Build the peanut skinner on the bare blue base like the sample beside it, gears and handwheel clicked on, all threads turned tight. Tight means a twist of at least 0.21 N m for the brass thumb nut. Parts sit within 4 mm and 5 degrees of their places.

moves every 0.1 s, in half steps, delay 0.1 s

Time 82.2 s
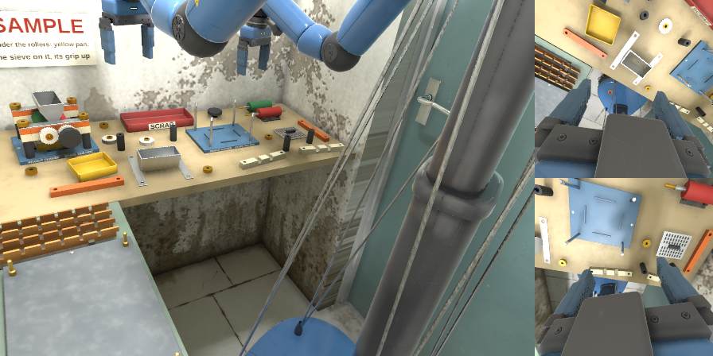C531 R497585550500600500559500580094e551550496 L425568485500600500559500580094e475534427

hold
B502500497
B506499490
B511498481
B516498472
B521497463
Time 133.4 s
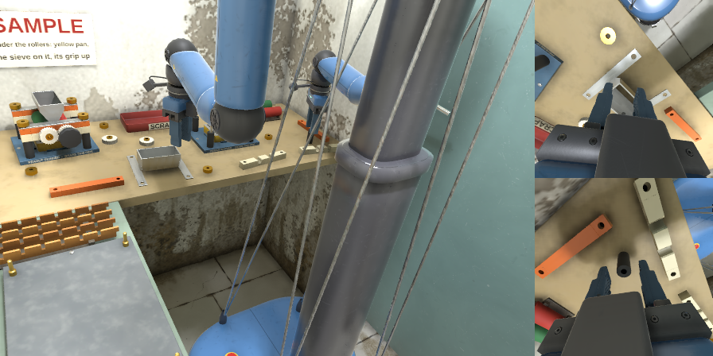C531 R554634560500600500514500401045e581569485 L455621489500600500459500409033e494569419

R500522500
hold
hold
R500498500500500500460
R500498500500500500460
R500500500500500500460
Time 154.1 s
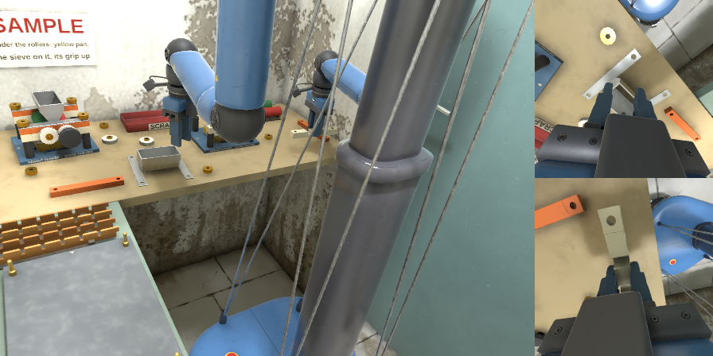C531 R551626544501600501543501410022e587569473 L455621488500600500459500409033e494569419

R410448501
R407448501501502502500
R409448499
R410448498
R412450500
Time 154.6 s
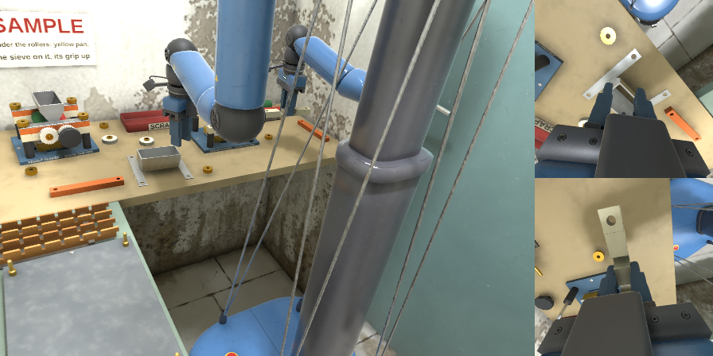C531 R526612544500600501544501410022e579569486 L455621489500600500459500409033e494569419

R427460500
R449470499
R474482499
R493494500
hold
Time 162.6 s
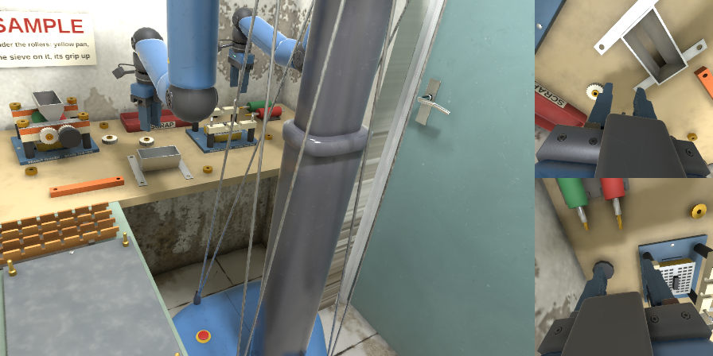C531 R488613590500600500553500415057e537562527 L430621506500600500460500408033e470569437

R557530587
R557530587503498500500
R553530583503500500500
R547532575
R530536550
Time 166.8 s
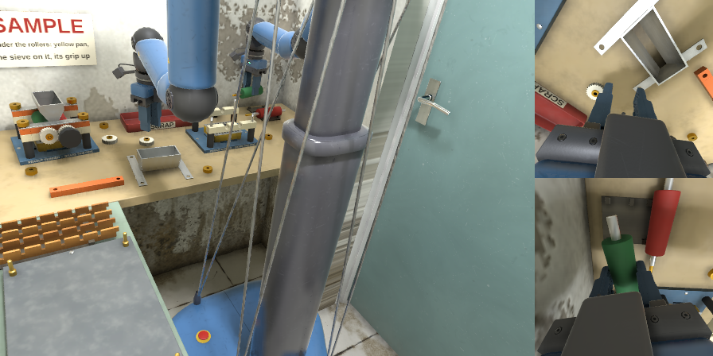C531 R496621609500600500575500434037e535557540 L430621506500600500460500408033e470569437

R445460419498446501500
R450466415498444501500
R455474408499444498500
R457478404499442498500
R461484404498442501500
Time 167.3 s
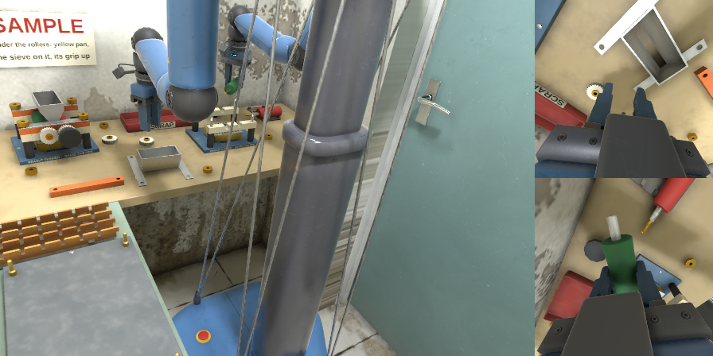C531 R481611586500600500598500480037e534562527 L430621506500600500460500408033e470569437

R467492402498444501500
R478502399498446501500
R485510398498448501500
R491520403500454500500
R496526415500460500500
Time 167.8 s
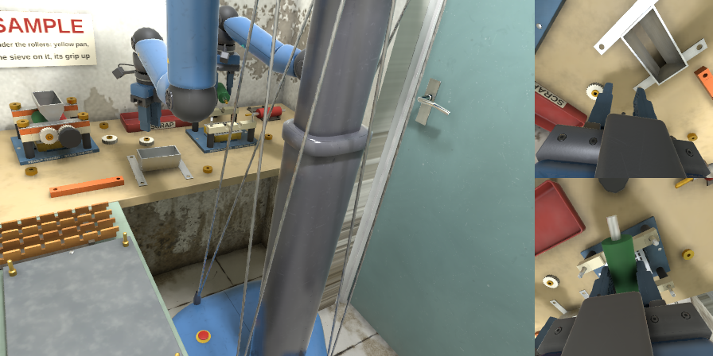C531 R474610559500600500594500533037e538566513 L430621506500600500460500408033e470569437

R499530446497474500500
R501532474497488500500
R500520493500496500500
R500506500
hold
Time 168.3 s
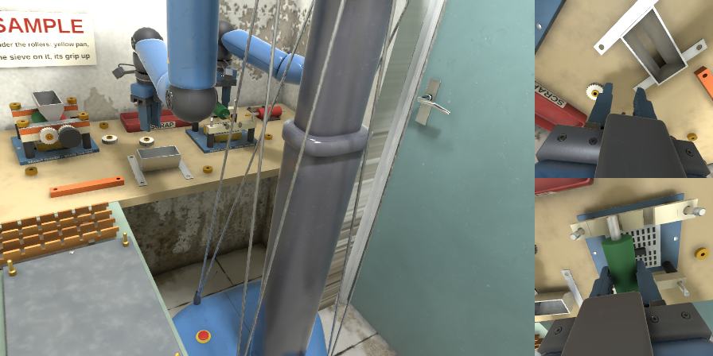C531 R473617545500600499585500552037e543568508 L430621506500600500460500408033e470569437

hold
hold
hold
R499500498
R500504497
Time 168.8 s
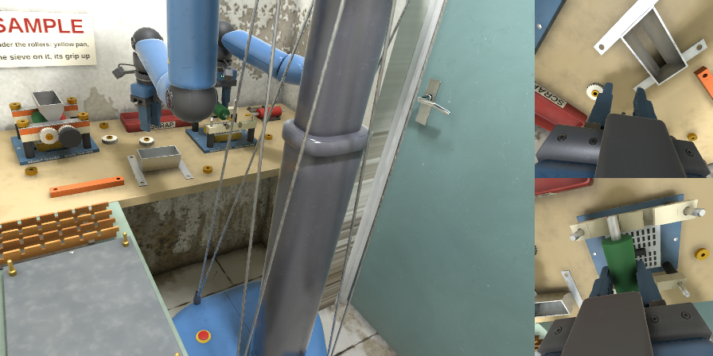C531 R473618545500600500585500552037e543568508 L430621506500600500460500408033e470569437

R502508499
R502508499
R502508499
R502508499
R500508500
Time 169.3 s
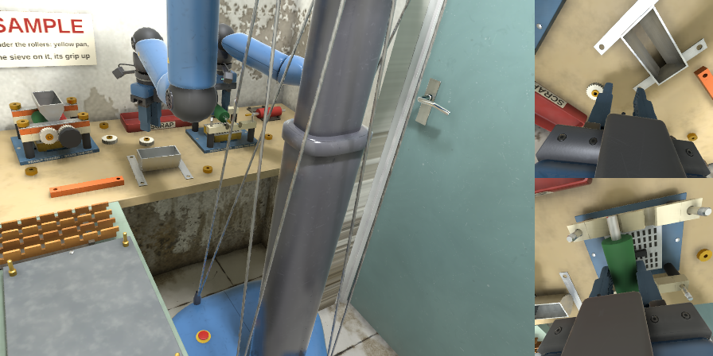C531 R474620545500600500585500552037e544568507 L430621506500600500460500408033e470569437

R500508500
R500508500
R500508500
R499508498
R499508498
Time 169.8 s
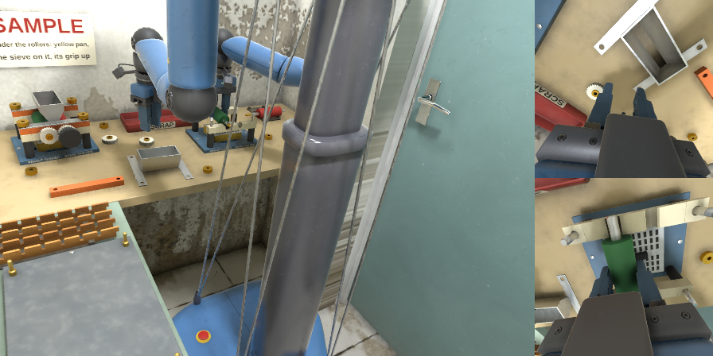C531 R474623545500600500585500552037e544568507 L430621506500600500460500408033e470569437

R500508500
R500508500
R500506500
hold
hold
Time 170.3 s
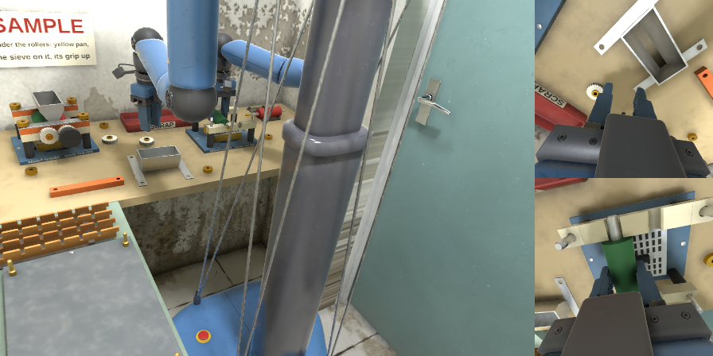C531 R473626545500600500585500552037e544568507 L430621506500600500460500408033e470569437

hold
R502500499500500500510
R502500499500500500507
hold
hold
hold
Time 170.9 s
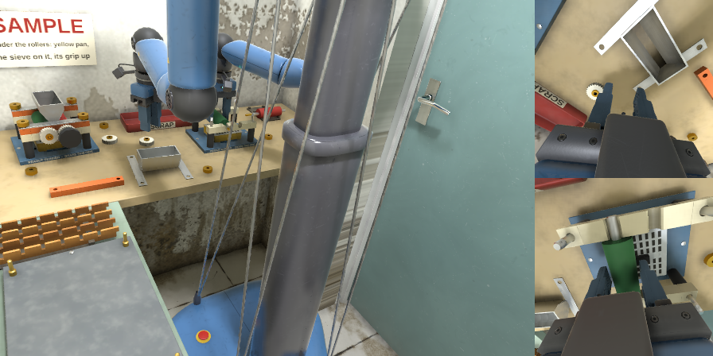C531 R474626545500600500585500552045e544568507 L430621506500600500460500408033e470569437

hold
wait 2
R501474504500504500500
R505448514500512500512
R514438537500524500500
R523442563500538500500
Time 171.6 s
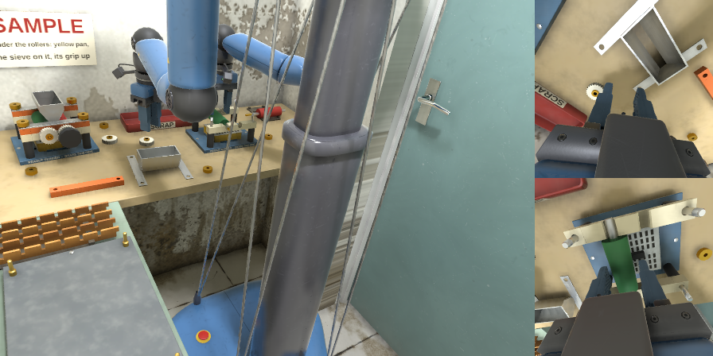C531 R474618547500600500589500546044e544568508 L430621506500600500460500408033e470569437

R532454578499550498500
R540468588499556498500
R546482590500560500500
R552492588502562499500
R557504585502562499500
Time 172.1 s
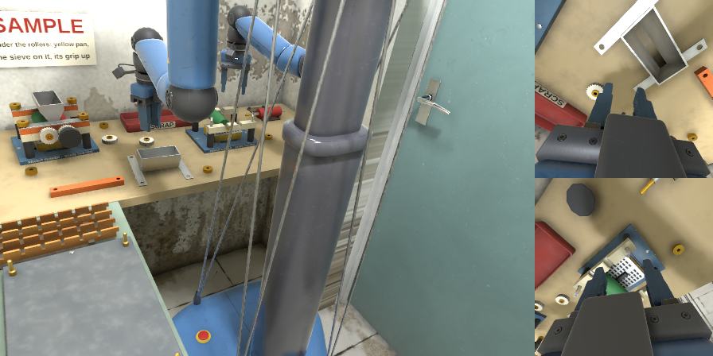C531 R485609571500600499600500496056e541566516 L430621506500600500460500408033e470569437

R562512584502562499500
R564518580502560499500
R566526576502560499500
R568536569502558499500
R567542562502552499500
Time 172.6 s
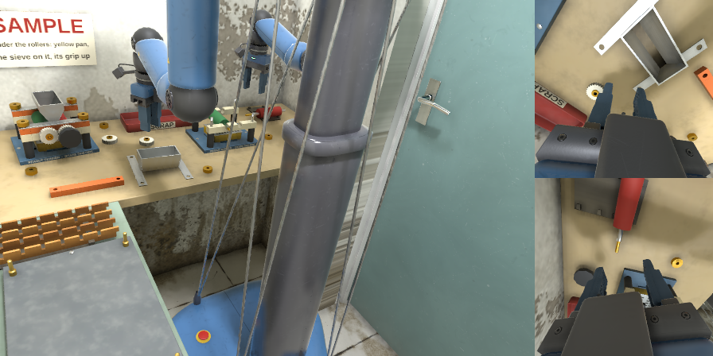C531 R502614593500600499581500441056e543564524 L430621506500600500460500408033e470569437

R567548557502546499500
R560550549503540500500
R539548531503526500500
R518542514502512499500
R505524504
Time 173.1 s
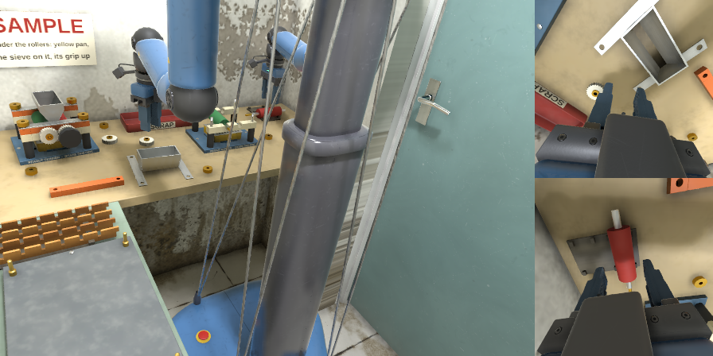C531 R517627606500600500554500416056e546563531 L430621506500600500460500408033e470569437

R500508500500500500500
R499500498
hold
R500502500
R499518498
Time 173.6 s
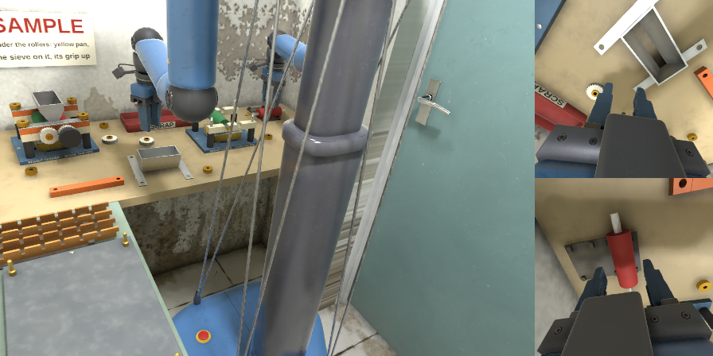C531 R517629606500600500554500416056e546562532 L430621506500600500460500408033e470569437

R499534498
R500540500
R500538500
R500522500
hold
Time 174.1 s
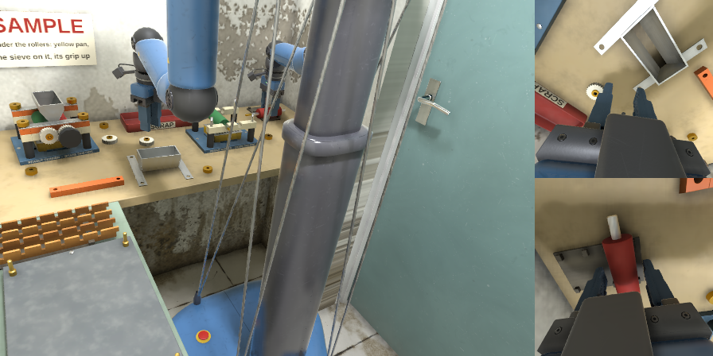C531 R517639606500600499554499416056e545562533 L430621506500600500460500408033e470569437

hold
R500500497500500500460
R502500499500500500460
R500500500500500500460
hold
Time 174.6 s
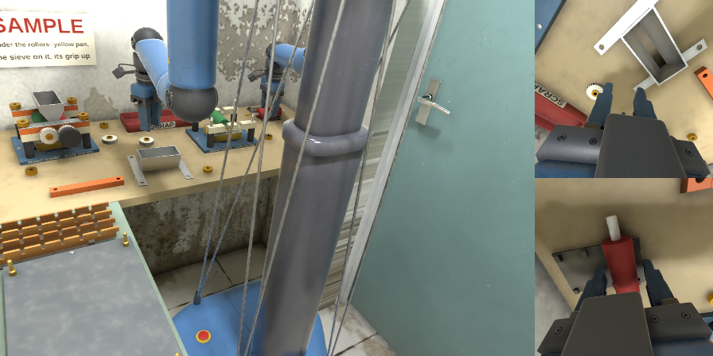C531 R518639606500600500554500416056e545562533 L430621506500600500460500408033e470569437

R500500500500500500460
R500498500500500500463
hold
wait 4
R499472498501498502500
R496444495500494503500
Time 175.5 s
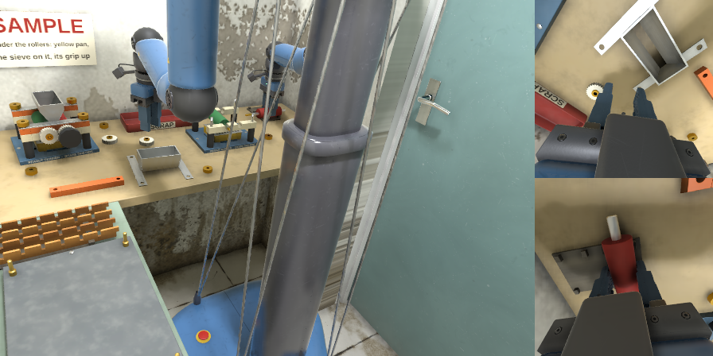C531 R517638606500600500554500416037e545562533 L430621506500600500460500408033e470569437

R489428483495484506500
R480426467491472512500
R468432449489456516500
R458440432490444520500
R449452420492434526500
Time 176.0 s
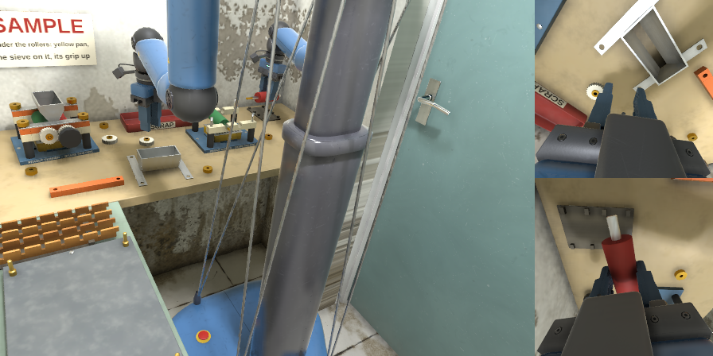C531 R512620597491599492575502434037e547564528 L430621506500600500460500408033e470569437

R446462416496428531500
R446468416501428534500
R446470416505428536500
R446470416508428537500
R446474413512432539500
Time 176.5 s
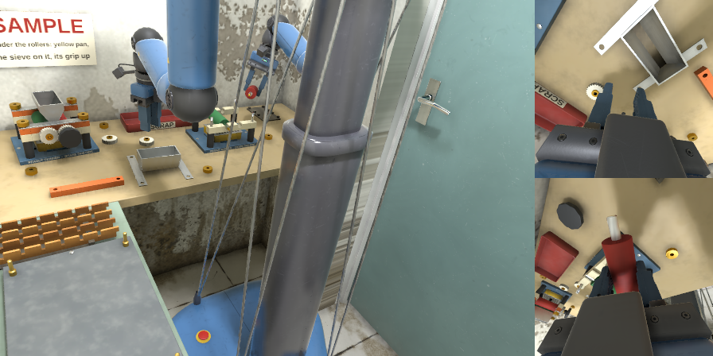C531 R497610574471593480596529495037e550567516 L430621506500600500460500408033e470569437

R446482413512438539500
R448494419511446537500
R457516434507462530500
R469534453504478522500
R482544473501490514500
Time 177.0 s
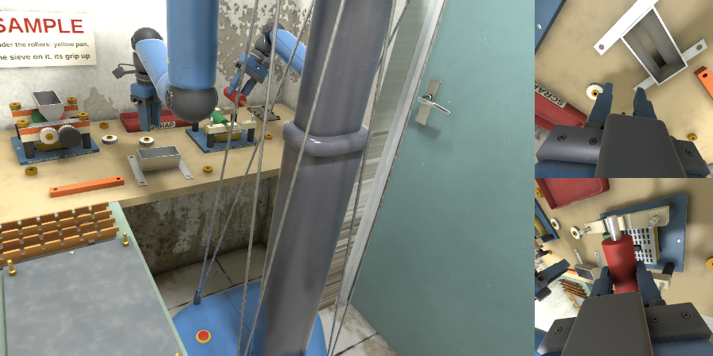C531 R484610553454584471573554541037e555569505 L430621506500600500460500408033e470569437

R493544488499498508500
R498528497
hold
hold
hold
R502500499498500501500
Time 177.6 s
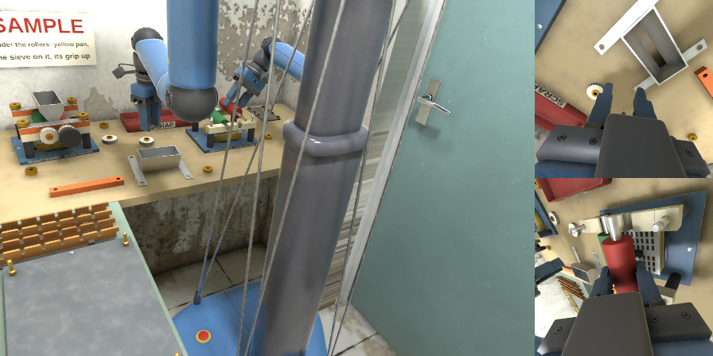C531 R482617551451581469569558542037e556569503 L430621506500600500460500408033e470569437

R502506499
R502508499
R502508499
R500508500
R500508500
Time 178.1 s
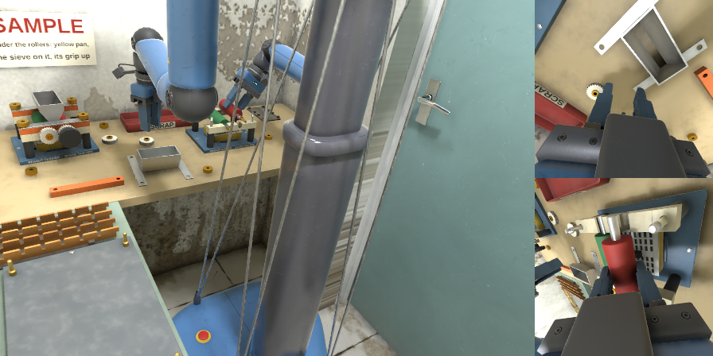C531 R483619551450581469569559542037e556569502 L430621506500600500460500408033e470569437

R500508500
R502508499
R500508500
R500510500
R500510500
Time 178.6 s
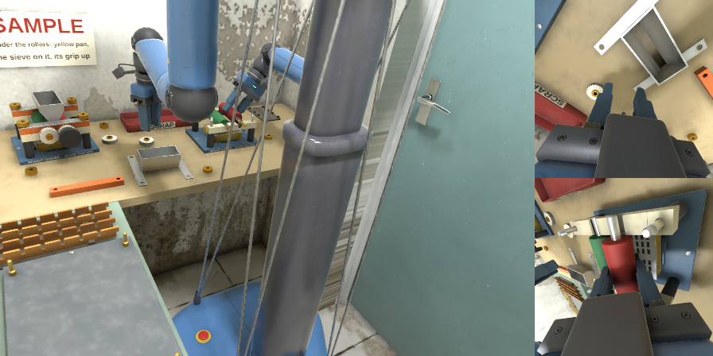C531 R483622551450581469569559542037e556569503 L430621506500600500460500408033e470569437

R502508499
R500508500
R500508500
R500506500
hold
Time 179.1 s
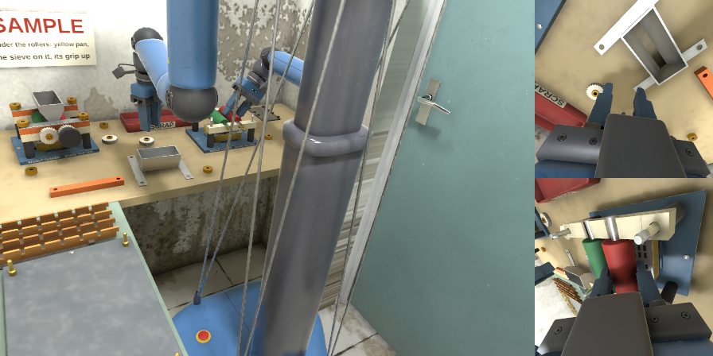C531 R483625551450581469569559542037e556569503 L430621506500600500460500408033e470569437

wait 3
R502498499
hold
R502498499
hold
hold
R499500498500500500510
R499500498500500500507
hold
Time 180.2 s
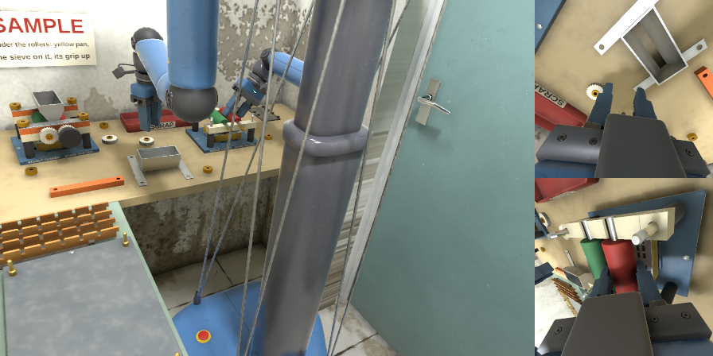C531 R483626551450581469569559542037e556569503 L430621506500600500460500408033e470569437

hold
hold
hold
hold
hold
R516482508 L475504481500488500500
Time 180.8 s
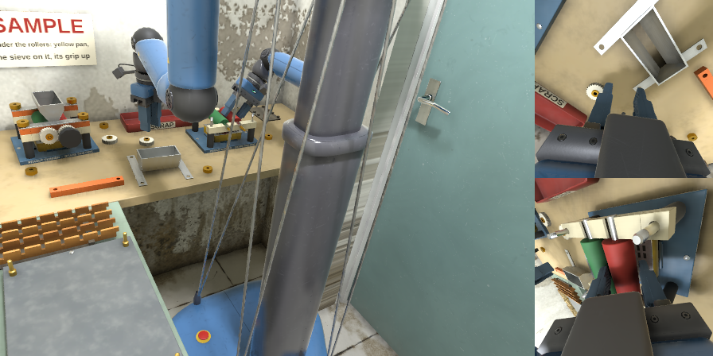C531 R483626550450581469569559542044e556569503 L430621506500600500460500408033e470569437

R533466517503496498500 L450510460500474500506
R550472522514482489500 L433514443500464500500
R564484524526466478500 L425514429500458500500
R576496527533454467500 L425516422500456500500
R584506531536448462500 L428518416498456501500
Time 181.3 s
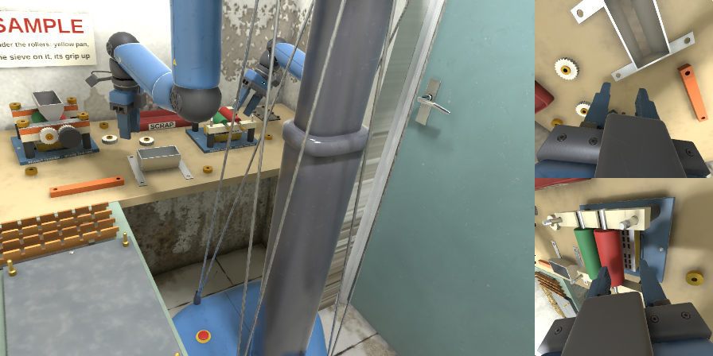C531 R493620555461588472567548557044e556569503 L417623494501600500484500401039e472569437

R581514534539450462500 L435516411498456501500
R576520533540456467500 L442516408498456501500
R559528525530470477500 L450516402498456501500
R537532515520482487500 L459516398498456501500
R518522507 L469518400498460501500
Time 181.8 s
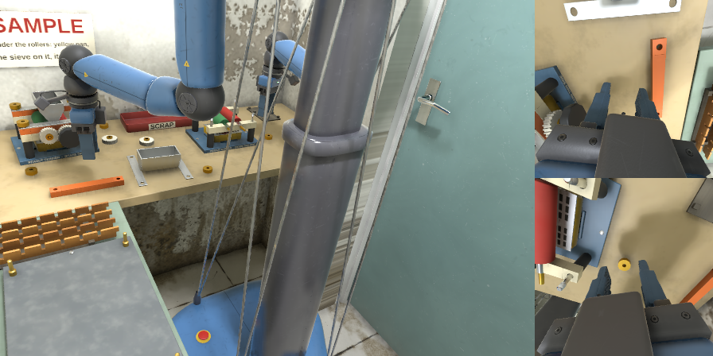C531 R514624564497600496544505589044e559569499 L400628469501600501526500404039e474569440

R504506502503498498500 L476522413498464501500
L486530443498476501500
R500500500 L494532472498488501500
L497520490
L499506498
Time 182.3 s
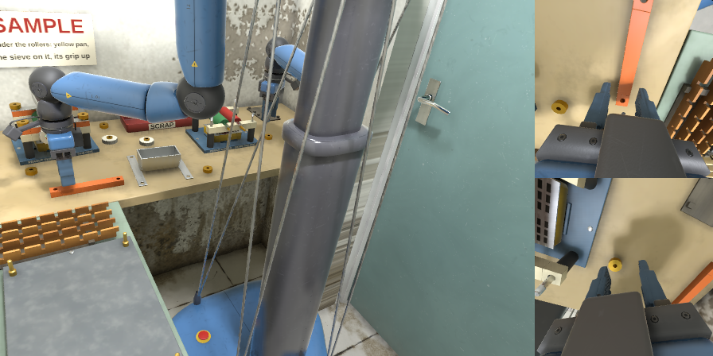C531 R516627564500600500541500591044e560569497 L394635450501600501552500414039e473569443

hold
hold
hold
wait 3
L501500502
hold
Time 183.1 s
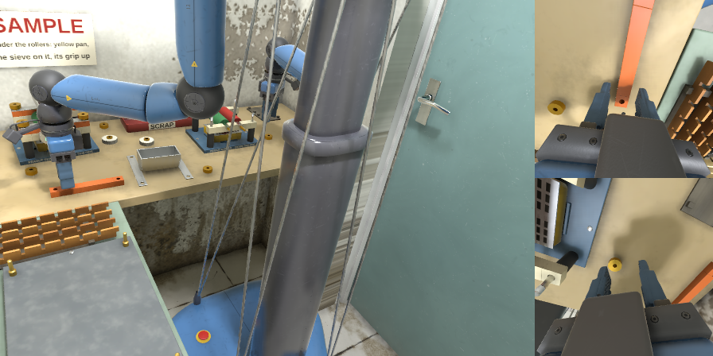C531 R516627564500600500541500591044e560569497 L394636450500600500552500414039e473569442

L500500500
hold
L499508498
L500526497498500501500
L500528497498500501460
L502512499
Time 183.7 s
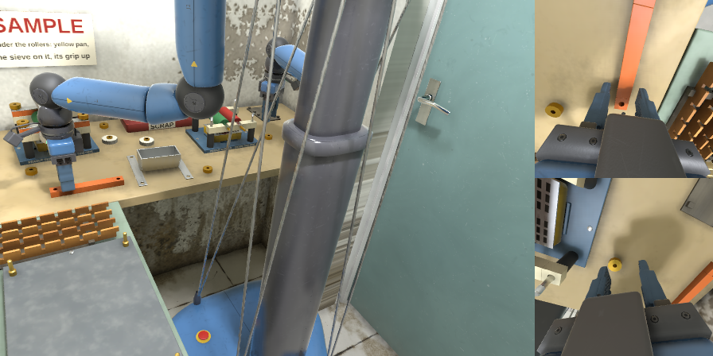C531 R516627564500600500541500591044e560569497 L394639450500600500552500414039e473569443

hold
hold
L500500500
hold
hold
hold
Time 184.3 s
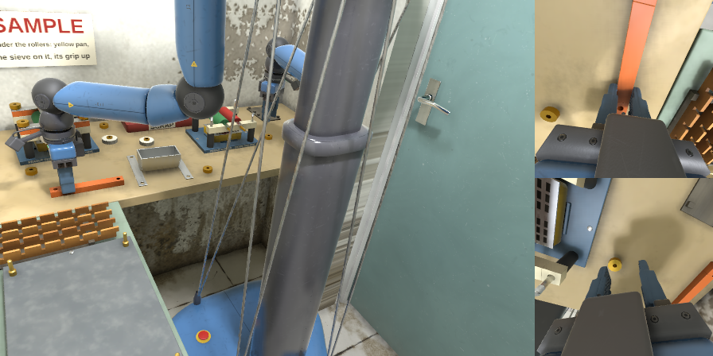C531 R516627564500600500541500591044e560569497 L394641450500600500552500414021e473569442

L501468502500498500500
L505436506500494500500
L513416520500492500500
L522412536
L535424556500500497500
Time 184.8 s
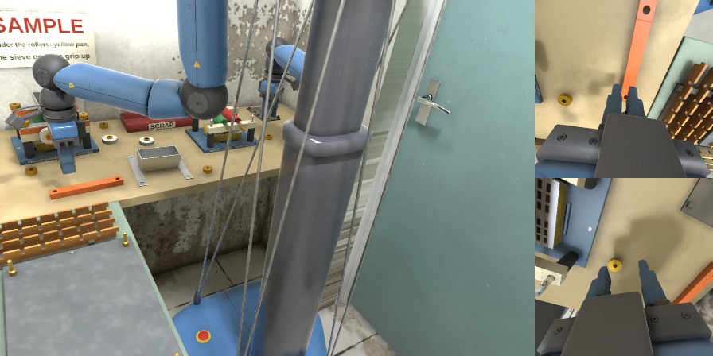C531 R516627564500600500541500591044e560569497 L396626453499600499555500417004e475569442

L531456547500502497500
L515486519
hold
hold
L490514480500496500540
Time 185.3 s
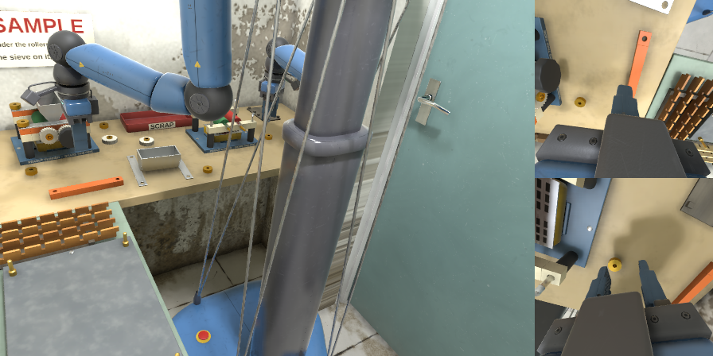C531 R516627564500600500541500591044e560569497 L401618460500600499555499416000e478569440

L481530462500494500500
L480538457
L480542460
L483542468
L489540479
